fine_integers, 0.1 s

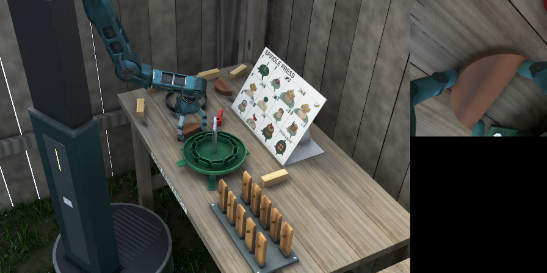R 321 -188 30, 0 0 -100, -27 -96 0, 89, tips 0 -38 154, 52 30 154, -52 30 154. Base. Camera -953 -1217 1302, 63 46 -63, 60 -80 1
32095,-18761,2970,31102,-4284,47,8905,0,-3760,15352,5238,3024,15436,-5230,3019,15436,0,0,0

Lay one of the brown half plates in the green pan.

32096,-18756,2936,31102,-4287,39,7200,0,-1860,14852,3938,2224,15436,-3930,2219,15436,-22,0,-4
